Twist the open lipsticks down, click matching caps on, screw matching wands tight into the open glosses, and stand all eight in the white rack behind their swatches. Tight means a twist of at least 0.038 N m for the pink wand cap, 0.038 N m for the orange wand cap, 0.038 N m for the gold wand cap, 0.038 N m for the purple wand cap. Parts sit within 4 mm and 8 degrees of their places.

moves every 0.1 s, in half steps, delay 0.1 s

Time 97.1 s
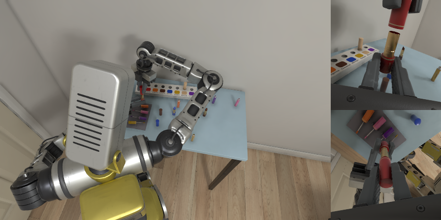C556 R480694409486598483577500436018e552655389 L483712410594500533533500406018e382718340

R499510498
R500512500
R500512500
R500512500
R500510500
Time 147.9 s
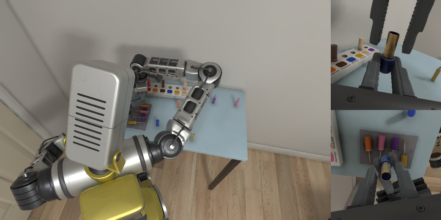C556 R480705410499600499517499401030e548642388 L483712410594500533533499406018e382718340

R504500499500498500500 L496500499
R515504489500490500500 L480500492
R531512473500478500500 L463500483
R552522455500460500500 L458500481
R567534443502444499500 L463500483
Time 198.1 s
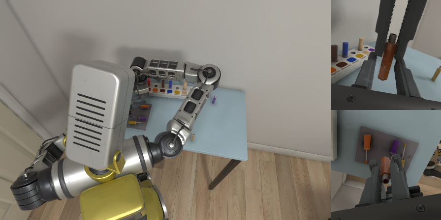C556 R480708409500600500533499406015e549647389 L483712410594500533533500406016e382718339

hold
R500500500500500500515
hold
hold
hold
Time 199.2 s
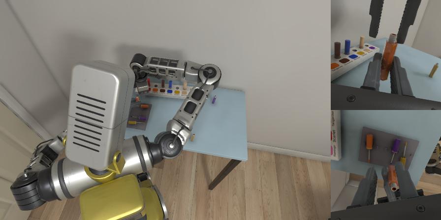C556 R480706411500600500526500404030e549646389 L476712407594500533533500406015e377719336

R506600542500536500500 L465500484
R507602540500530500500 L482500491
R507586533503524501500
R504562524503518501500e489518510
R503542516500512500500 L500500500
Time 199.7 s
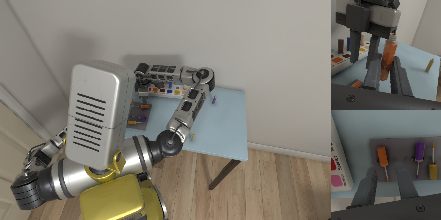C556 R482729421500600500499500400030e546654393 L469712404594500533533500406015e371719331

R501522508500506500500
hold
hold
hold
R500520500500498500500
R500542500502496499500
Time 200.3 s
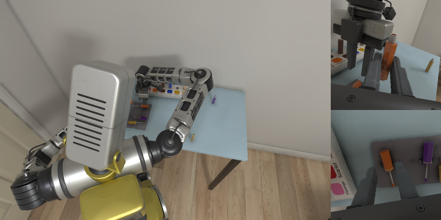C556 R482733423500600500495500400030e544656394 L469712404594500533533500406015e371719331

R500552500
R500550500
R499540498
R500526500
R500514500
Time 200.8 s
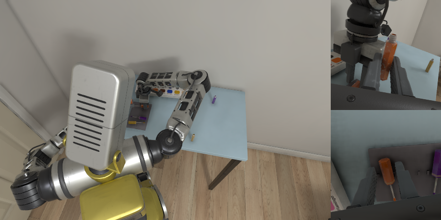C556 R482745423500600501497501400030e542661396 L469712404594500533533500406015e371719331

R500506500500500500470
hold
hold
hold
R500496500
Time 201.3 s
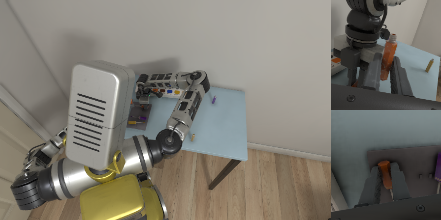C556 R482747423500600501497501400016e542662396 L469712404594500533533500406015e371719331

R500478500
R500452500
R500416500e516460486
R500388500498498501500
R500376500499492503500
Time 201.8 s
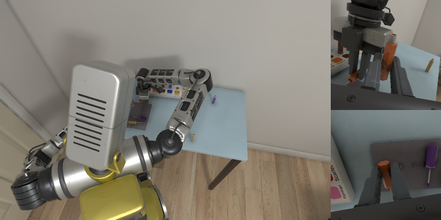C556 R482733423500600501497501400016e544657394 L469712404594500533533500406015e371720331

R497382499499482509500
R493410498499454522500
R491440499503426535500
R491454499508414542500
R491454497515412544500e545518470 L503500501
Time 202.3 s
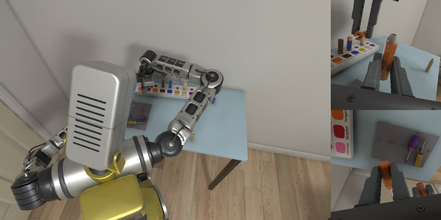C556 R481709422481598498536505407016e552652388 L469712404594500533533500406015e371720331

R490452495522414545500e542518469 L515500508
R492452494529416547500e538522470 L532500514
R493456492535420547500 L549500521
R493456492542424549500 L557500525
R494458489548426549500 L547500520
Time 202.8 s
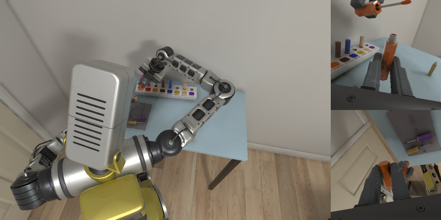C556 R478696421445583492579548462016e563658380 L477712408595500533533500405015e376719335

R496460489553430550500 L532500514
R497462486557436550500 L515500508
R497464484562442551500
R499464484566448552500
R500464481570452552500
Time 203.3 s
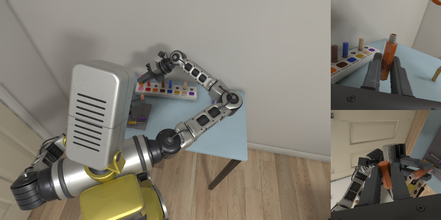C556 R477686417418556488548579538016e570664372 L483712410594500533533500406015e382718339

R502466480575458553500
R503468478577466554500
R503474478577472554500
R504480482577478552500
R502490487571486548500
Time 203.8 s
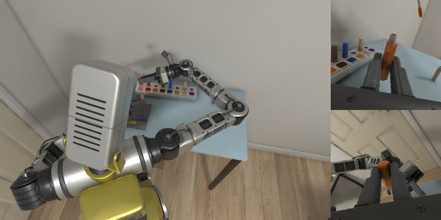C556 R478678412403521485495541591016e576667364 L483712410594500533533500406015e382718339

R501498491562492540500
R503508495541496526500
R501516497519498513500
R501516497
R499510498503500501500
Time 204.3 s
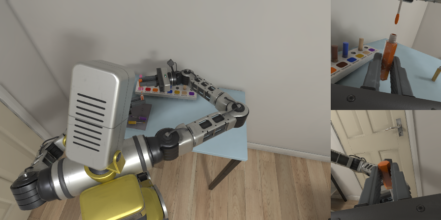C556 R479679410401501484484502599016e577668362 L483712410594500533533500406015e382718339

hold
hold
hold
R499502498
R499508496502500499500
R499520498
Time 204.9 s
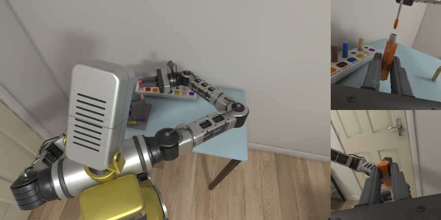C556 R479680410401501484484501599016e577669362 L483712410594500533533500406015e382718339

R502532499
R502544499
R500550500
R499546503
R499534503
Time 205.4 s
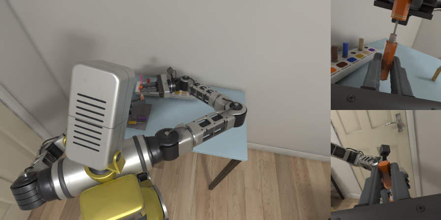C556 R479690409401501484484500599016e576670363 L483712410594500533533500406015e382718339

R500518500
R499508496
R501502496
R503502497
R504502501
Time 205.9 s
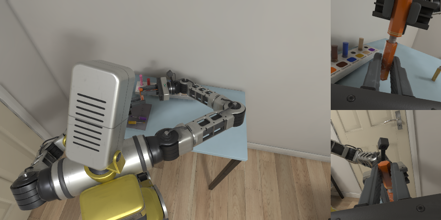C556 R479694409401501485485500599016e575671364 L483712410594500533533500406015e382719339

R501502504
R499502503
R497502499
R499504498
R500508500
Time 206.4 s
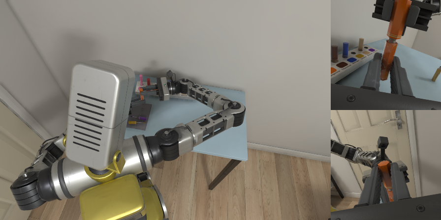C556 R479694409401501484484500599016e575671364 L483712410594500533533500406015e382718339

hold
R500502500
hold
hold
R500500500500500500520
hold
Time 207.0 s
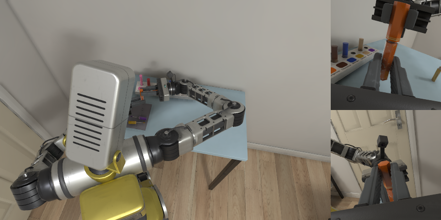C556 R479695409401501484484500599018e575671364 L483712410594499533533500406015e383719339

hold
hold
R500502500502498489500
R499502498506494468500
R499502498511488450500
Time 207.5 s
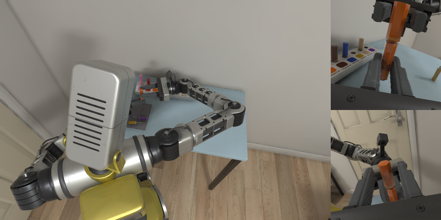C556 R479696409402507483483500599036e575671364 L483712410594500533533500406015e382718339

R499504498513482439500
R500506500517474433500
R503506501521468432500
R503506501525462437500e451478567 Le500500500
R503506501529458442500
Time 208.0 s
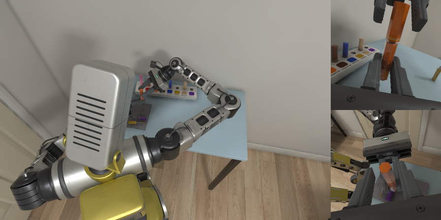C556 R479697409427562470461500592036e570668372 L483712410594500533533500406015e382718339

R504504501533452447500
R504502501535446452500
R503502501535442459500
R501502502537438466500
R503502501537434473500e460470524
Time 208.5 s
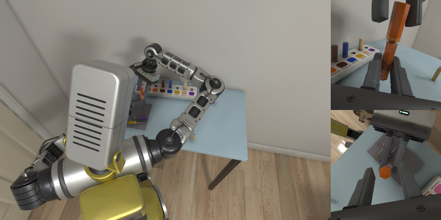C556 R480697409478593472423500563036e555661388 L483712410594500533533500406015e382718339

R502502499537430479500
R500500500533426487500
R499500503528422495500
R499500503520432497500
R500502500510454499500
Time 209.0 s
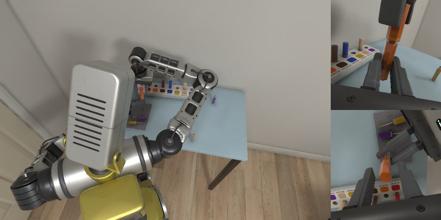C556 R480697410501600497400501501036e547656392 L483712410594500533533500406015e382719339

R500502500503476501475
R500500500500490500500
R500500500500498500500
hold
R500500500500524500500
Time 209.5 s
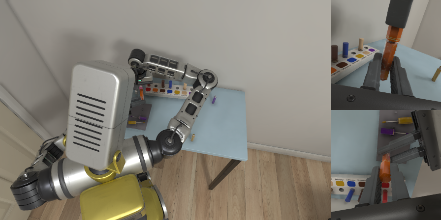C556 R480698410502600500401502485015e547657392 L483712410594500533533500406015e382719339

R500500500500566500500
R500500500502596499500e501488497
R500500500503604501500
R500500500503606501500
R500500500502606499500
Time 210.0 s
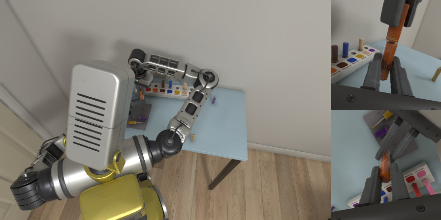C556 R480698410501600500414501552015e548655392 L483712410594499533533500406015e382719339

R498500501502606499500
R498500501502606499500e501488497
R500500500503608501500
R500500500503608501500
R500500500502606499500
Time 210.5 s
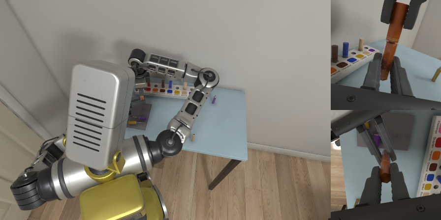C556 R480698409501600500496500600015e548653391 L483712410594499533533500406015e383719339

R498500501502606499500
R498500501502606499500e499488498
R500500500502606499500
R500500500502606499500
R501500502502606499500
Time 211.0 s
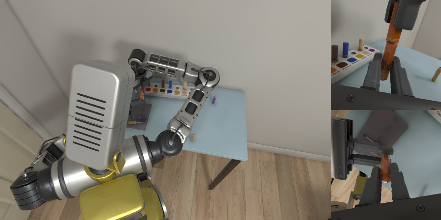C556 R480698409501600500580499559015e548652391 L483712411594499533533500406015e383719339

R501500502502606499500
R501500502502608499500e501486496
R501500502504608499500
R500500500504606499500
R500500500502606499500
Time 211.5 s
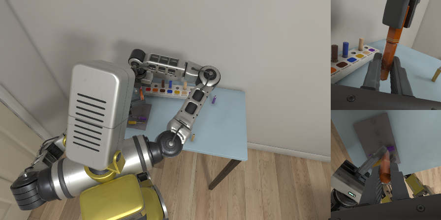C556 R480698409501600500597499475015e548650390 L483712411594500533533500406015e383719339

R501500502502606499500
R501500502502606499500e499486496
R501500502502608499500
R500500500502584499500
R501500502502542499500
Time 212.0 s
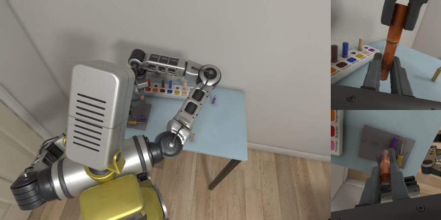C556 R480698409501600500534500406015e548647390 L483712410594500533533500406015e383719339

hold
hold
hold
R500500500500498500511
hold
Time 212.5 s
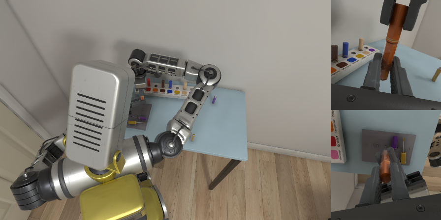C556 R480698410501600500516500401017e548647389 L483712411594500533533500406015e382719339

R500500500
L500500500
R500500500499476498500
R500500500499432498500
R500500500500400500500
R500500500498390501500
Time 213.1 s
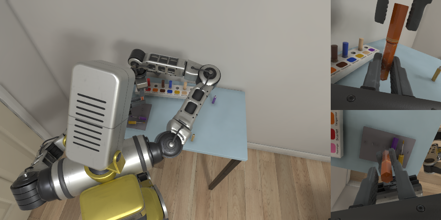C556 R480698410502600500538499407026e548648390 L483712410594500533533500406015e382719339

R500500500498390501500e501506502
R500500500498388501500
R499500498500388500500
R500500500500388500500
R500500500499388498500e499506503
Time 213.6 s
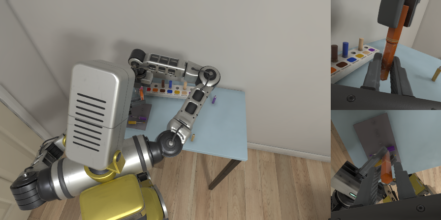C556 R479698410501600500599499484026e548650391 L483712410594500533533500406015e382718339

R500500500497388499500
R500500500497388499500
R500500500498390501500e500504500
R500500500498390501500
R500500500498388501500
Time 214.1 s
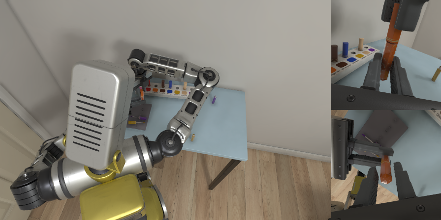C556 R480698410502600500565499576026e548652391 L483712410594500533533500406015e382719339

R500500500498388501500
R500500500498388501500e501506502
R500500500500388500500
R500502500499388498500
R502502499497388499500
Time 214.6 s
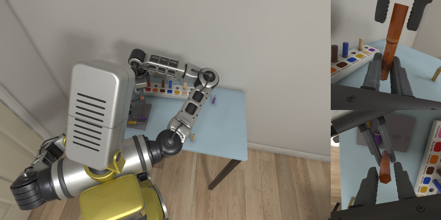C556 R479698410501600500469500595026e548654392 L483712410594500533533500406015e382718339

R500500500498388501500e500504500
R500500500498410501500
R500498500500444500500
R500500500500474500485
R500500500500490500500
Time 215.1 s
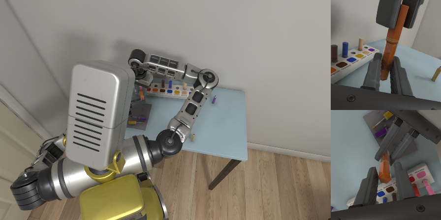C556 R480698410501600500408501539026e548656392 L483712410594500533533500406015e382718339

hold
hold
R500500500500524500500
R500500500500564500500
R500500500502594499500e499490498
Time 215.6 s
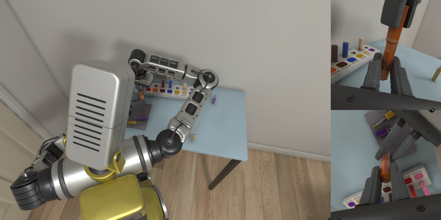C556 R480698410501600500409501541015e548656392 L483712410594500533533500406015e382719339

R500500500502602499500
R500500500502602499500
R500500500503604501500
R498500501503604501500e501490497
R498500501502604499500
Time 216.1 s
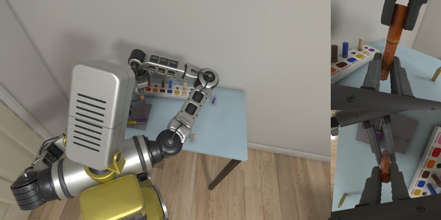C556 R480698409502600500476500597015e548654392 L483712410594499533533500406015e382719339

R498500501502604499500
R501500502503604501500
R501500502503602501500
R500500500503602501500e501488496
R498500501502604499500
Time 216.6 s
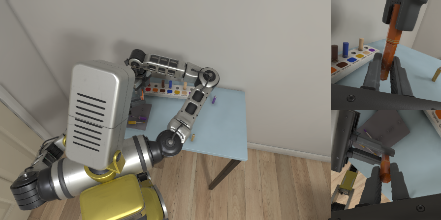C556 R480698409501600500565499576015e548653391 L483712411594500533533500406015e382719339

R498500501502604499500
R501500502503604501500
R501500502503604501500
R501500502502604499500e499490498
R499500503502604499500
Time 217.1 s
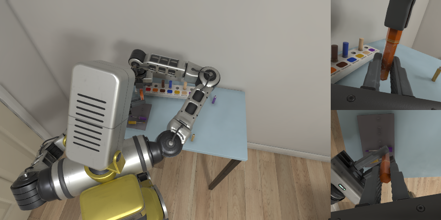C556 R480698409501600500600499491015e548651391 L483712410594500533533500406015e382719339

R500500500502580499500
R500500500502540499500
hold
hold
R500500500500502500500 L501500502500498500525
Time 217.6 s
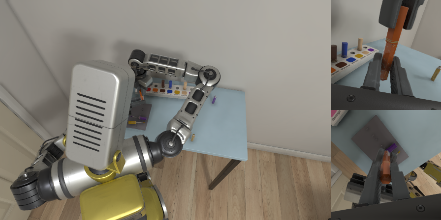C556 R480698409501600500580499440016e548649390 L483712410595500532532500405015e383719339

hold
R500500500
hold
R500496500500500500490
R500480500
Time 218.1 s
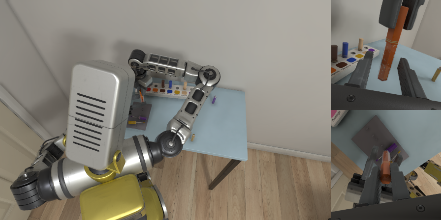C556 R480698410501600500579499439016e548649390 L483712410594500533533500406040e383719339

R501458502
R504432511500508500500
R510424528500518500500e490468495
R521462563500524500500e493484498
R532512595500528500500e494508506
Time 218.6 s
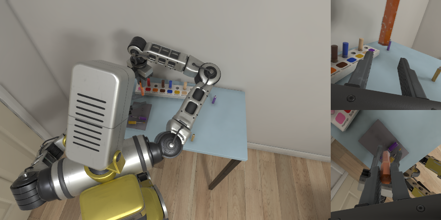C556 R481684414501600500574499433016e547645390 L483712410594500533533500406040e383719339

R537548610500528500500e492522513
R537560610502524499500e488524515 L500500500
R536564608502524499500
R536566608502524499500
R534574600503524501500
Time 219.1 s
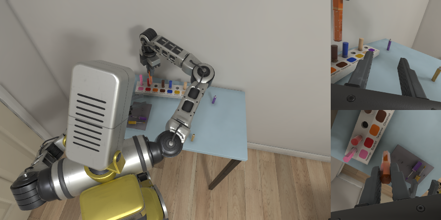C556 R491697442501600499556499417016e543649393 L483712410594500533533500406040e382719339

R529584585503524501500
R520586559502522499500
R511580532502520499500
R504562513502512499500
R501540504
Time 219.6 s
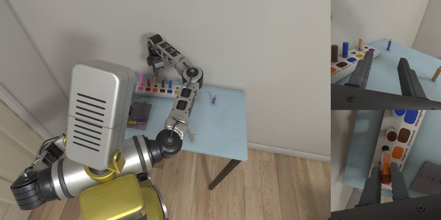C556 R496718458501600500538499407016e536658398 L483712410594500533533500406040e382719339

R500520500
R499510498
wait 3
R500500500
R500502500
R499506498501500502500
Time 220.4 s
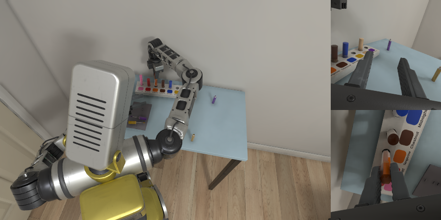C556 R496722459501600500538500407016e535661399 L483712410594500533533500406040e382719339

R499510498
R500510500
R500512500
R500512500
R500512500
